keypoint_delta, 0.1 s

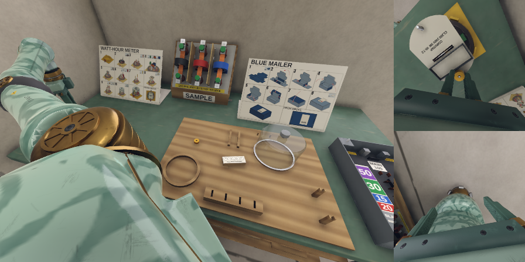R 216 928 -246, -1 100 0, -13 0 -99, 110. L -543 365 541, 0 100 0, -43 0 90, 23. Base. Head 58 44. Camera 1368, 0 69 72, 100 0 0

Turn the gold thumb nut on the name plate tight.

R500500500 L500500500518501482481501519 B500500500
